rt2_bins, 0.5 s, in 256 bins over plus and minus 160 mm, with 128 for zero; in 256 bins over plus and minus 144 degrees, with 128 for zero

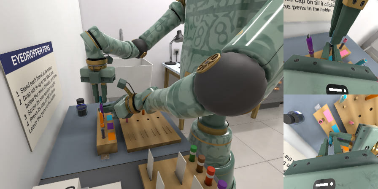R 469 -57 123, 1 0 -100, -95 31 -1, 17. L 464 -52 84, 76 -55 -34, -58 -81 1, 11. Base. Camera 451 496 367, -23 -89 -39, -97 25 0

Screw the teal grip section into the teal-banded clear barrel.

0 128 128 128 128 128 72 255 128 128 128 128 128 128 255 128 128 128
